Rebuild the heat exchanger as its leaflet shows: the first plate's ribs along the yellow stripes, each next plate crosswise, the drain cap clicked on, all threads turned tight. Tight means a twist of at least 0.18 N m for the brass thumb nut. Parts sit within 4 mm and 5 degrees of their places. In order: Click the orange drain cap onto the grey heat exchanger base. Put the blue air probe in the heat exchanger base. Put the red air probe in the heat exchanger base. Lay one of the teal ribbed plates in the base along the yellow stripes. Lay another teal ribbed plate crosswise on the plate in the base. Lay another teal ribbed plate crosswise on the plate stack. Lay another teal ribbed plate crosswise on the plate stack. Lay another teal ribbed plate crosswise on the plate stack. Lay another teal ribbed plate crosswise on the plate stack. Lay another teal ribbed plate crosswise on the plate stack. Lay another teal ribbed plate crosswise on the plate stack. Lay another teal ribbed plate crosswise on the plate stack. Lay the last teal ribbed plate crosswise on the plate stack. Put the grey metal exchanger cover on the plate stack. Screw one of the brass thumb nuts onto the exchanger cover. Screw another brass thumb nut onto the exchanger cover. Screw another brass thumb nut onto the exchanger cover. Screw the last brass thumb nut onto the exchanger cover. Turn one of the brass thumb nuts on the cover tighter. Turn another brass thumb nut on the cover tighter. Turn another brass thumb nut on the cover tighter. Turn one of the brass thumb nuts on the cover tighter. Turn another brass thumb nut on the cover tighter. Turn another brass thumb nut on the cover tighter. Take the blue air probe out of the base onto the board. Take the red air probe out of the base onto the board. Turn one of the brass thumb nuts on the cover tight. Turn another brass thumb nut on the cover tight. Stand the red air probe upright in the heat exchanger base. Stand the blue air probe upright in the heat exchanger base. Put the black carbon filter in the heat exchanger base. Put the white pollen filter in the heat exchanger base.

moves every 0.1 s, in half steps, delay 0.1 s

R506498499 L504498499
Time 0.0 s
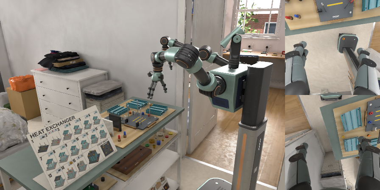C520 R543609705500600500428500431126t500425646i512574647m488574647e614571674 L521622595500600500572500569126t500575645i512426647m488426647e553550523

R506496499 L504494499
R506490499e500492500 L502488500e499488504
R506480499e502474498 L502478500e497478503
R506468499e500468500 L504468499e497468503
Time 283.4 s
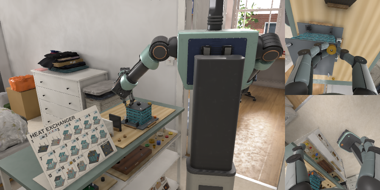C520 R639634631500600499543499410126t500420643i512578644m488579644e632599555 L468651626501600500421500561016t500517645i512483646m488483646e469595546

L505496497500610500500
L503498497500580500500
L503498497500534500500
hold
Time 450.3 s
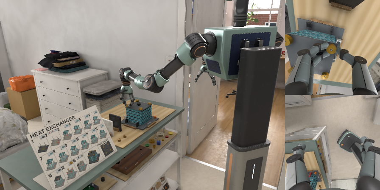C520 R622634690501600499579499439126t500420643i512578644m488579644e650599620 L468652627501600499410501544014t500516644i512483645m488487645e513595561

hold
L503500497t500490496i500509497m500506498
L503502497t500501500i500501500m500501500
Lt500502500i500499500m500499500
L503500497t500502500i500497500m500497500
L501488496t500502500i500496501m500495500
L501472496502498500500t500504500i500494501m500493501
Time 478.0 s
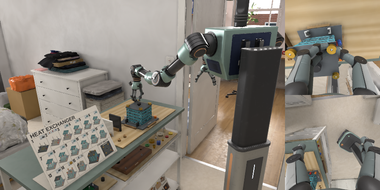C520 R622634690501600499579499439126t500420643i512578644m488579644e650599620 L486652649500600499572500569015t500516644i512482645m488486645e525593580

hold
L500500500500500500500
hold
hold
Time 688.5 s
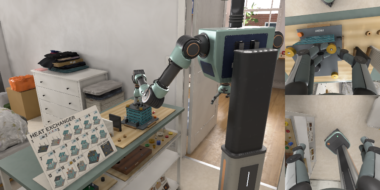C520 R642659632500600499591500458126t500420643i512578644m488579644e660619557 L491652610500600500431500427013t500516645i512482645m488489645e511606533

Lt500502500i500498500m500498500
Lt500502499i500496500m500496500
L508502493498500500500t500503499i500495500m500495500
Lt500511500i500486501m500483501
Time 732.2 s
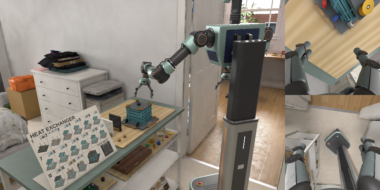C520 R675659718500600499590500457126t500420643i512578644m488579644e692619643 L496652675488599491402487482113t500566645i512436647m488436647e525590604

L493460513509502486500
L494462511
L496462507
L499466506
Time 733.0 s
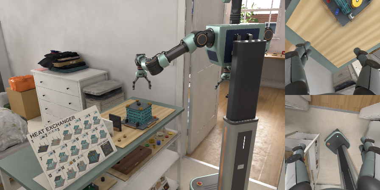C520 R675659718500600499590500457126t500420643i512578644m488579644e692619642 L493637680500600500402500483113t500566645i512436647m488436647e516578604

L502482502
hold
hold
hold
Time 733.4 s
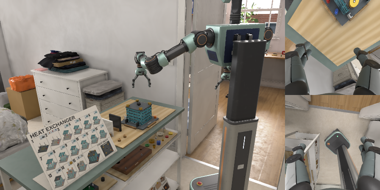C520 R675659718500600499590500457126t500420643i512578644m488579644e692619642 L493634681500600499402500483113t500566645i512436647m488436647e516576604

hold
hold
L504496499
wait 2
L505498497
hold
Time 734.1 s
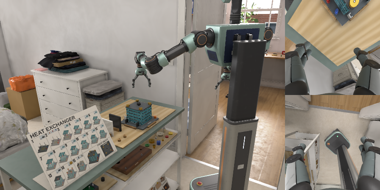C520 R675659718500600499590500457126t500420643i512578644m488579644e692619642 L493634681500600499402500483113t500566645i512436647m488436647e516576604

B499501501
B494506506
B485515516
B475526528
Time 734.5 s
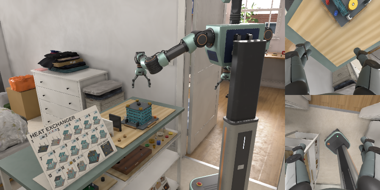C520 R673659717500600499591500458126t500420643i512578644m488579644e691619642 L492634678500600499402499481113t500566645i512436647m488436647e515576602

L493498484502500498500 B467535536
B461540541
B458541544
B461539542
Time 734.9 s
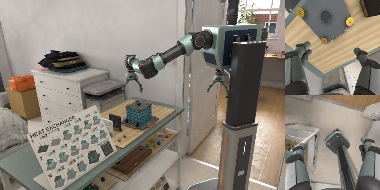C520 R650659699500600499595500468126t500420643i512578644m488579644e678619629 L474634640500600500404500471113t500566645i512436647m488436647e506575572

B467533536
B476524527
B486514517
hold
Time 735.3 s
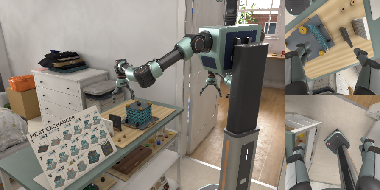C520 R632658682500600500598500478126t500420643i512578644m488579644e666619615 L463634605501600500408501461113t500566645i512436647m488436647e502576539

hold
hold
hold
hold
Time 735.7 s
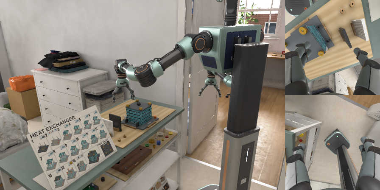C520 R632659684500600499598500478126t500420643i512578644m488579644e665619614 L464634607500600499408500461113t500566645i512436647m488436647e502576536

hold
hold
hold
hold
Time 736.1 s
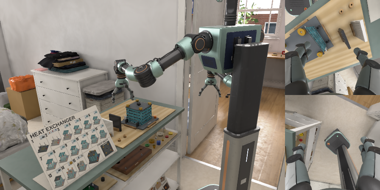C520 R631659682500600500598500478126t500420643i512578644m488579644e664619613 L463634605500600500408500461113t500566645i512436647m488436647e502576536

hold
L491504494500470500500
L476510487500438500500
L472514486500422500500
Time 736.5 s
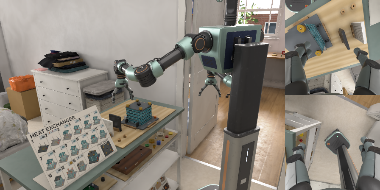C520 R631659683500600499598500478126t500420643i512578644m488579644e665619613 L461635605500600500415500447113t500566645i512436647m488436647e502576536

L478518489500420500500
L481520492500418502500
L483518492500418502500
L483518492500418502500
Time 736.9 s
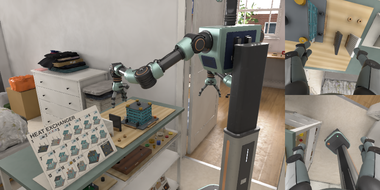C520 R631659683500600499598500478126t500420643i512578644m488579644e665619613 L456639603500600500461500408113t500566645i512436647m488436647e502579538

L485520493500418500500
L485522493500418500500
L485524493500416502500
L489526494500418502500
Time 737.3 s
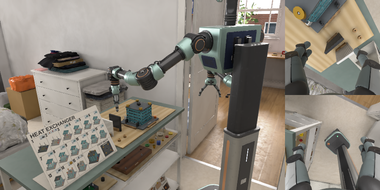C520 R631659683500600499598500478126t500420643i512578644m488579644e665619613 L452644601501600500522500402113t500566645i512436647m488436647e503582541

L493528494500420502500
L495532497500434502500
L498532498502450500500
L500520498502472500500
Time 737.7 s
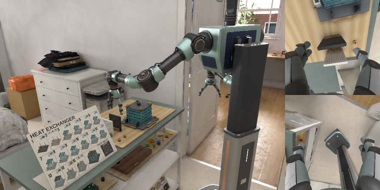C520 R631659683500600499598500478126t500420643i512578644m488579644e665619613 L449652601500600500569499428113t500566645i512436647m488436647e505585544

hold
L504498499
hold
hold
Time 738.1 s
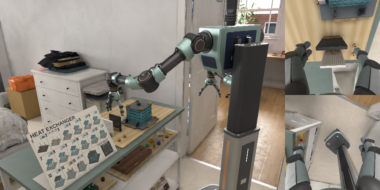C520 R631659683500600499598500478126t500420643i512578644m488579644e665619613 L449654601500600500575500434113t500566645i512436647m488436647e506586545

hold
L501514496
L501532496
L500536498
L502528500
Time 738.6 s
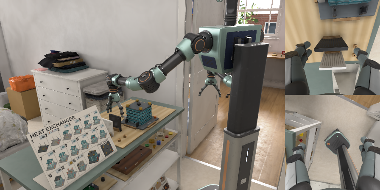C520 R631659683500600499598500478126t500420643i512578644m488579644e665619613 L449657600500600500575500434113t500566645i512436647m488436647e507588546

L502514498
L502504498
hold
hold
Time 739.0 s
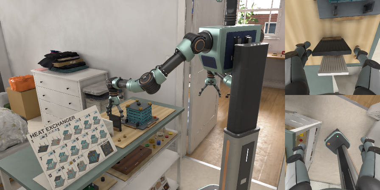C520 R631659683500600499598500478126t500420643i512578644m488579644e665619613 L449662600500600500575500433113t500566645i512436647m488436647e508590548

L504496499
hold
Lt500491500i500507499m500507499
Lt500487500i500511499m500511499
Li500511500m500511500
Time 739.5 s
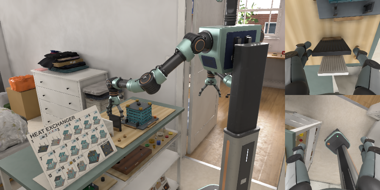C520 R631659683500600499598500478126t500420643i512578644m488579644e665619613 L449662600500600500575500433104t500561645i512440647m488440647e508590548

Lt500493500i500505500m500505500
Lt500507500i500506500m500500501
Lt500504501i500502501m500503501
Lt500498501i500504501m500507501
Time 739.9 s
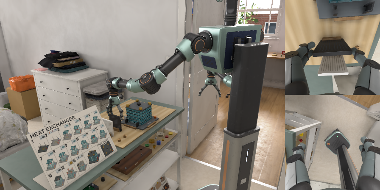C520 R631659683500600499598500478126t500420643i512578644m488579644e665619613 L449662600500600500575500433096t500559646i512449646m488443647e508590548

Lt500488501i500508500m500512500
Lt500487501i500509500m500512500
Lt500488500i500508499m500513500
L504478499t500488500i500506499m500515500
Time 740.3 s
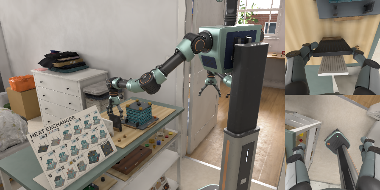C520 R631659683500600499598500478126t500420643i512578644m488579644e665619613 L449662600500600500575500433089t500556646i512457647m488445646e508590548

L506442501t500488500i500505500m500517500
L508426502500514500500
L510438500498540500500
L510454500498558500500t500491500i500499500m500515500
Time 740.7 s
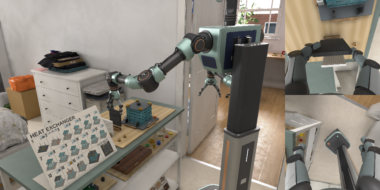C520 R631659683500600499598500478126t500420643i512578644m488579644e665619613 L450651601500600500569500427085t500555646i512462647m488444646e506586544

L509462504500562500500t500492501i500498500m500514501
L511462505500564500500t500494501i500497500m500512501
L514464503500562500500t500495501i500496500m500511501
L514466503500562498500t500495500
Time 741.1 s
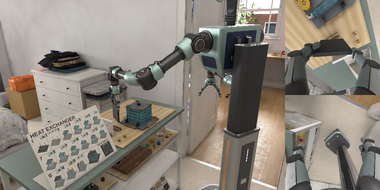C520 R631659683500600499598500478126t500420643i512578644m488579644e665619613 L451643602499600499528500404087t500556646i512460647m488444646e503582541

L516468503500562498500
L518468504500562500500t500493501i500499500m500513501
L518470504500562500500t500491501i500501500m500514501
L518472504500562500500t500490501i500502500
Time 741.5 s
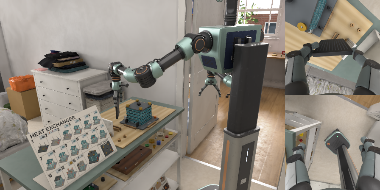C520 R631659683500600499598500478126t500420643i512578644m488579644e665619613 L454636602500600500482499402089t500557645i512458647m488445646e502578539

L520472504500564500500t500489501i500503500m500514500
L523474507500564498500m500515500
L523474507500564498500
L523476507500562500500t500490501m500513501
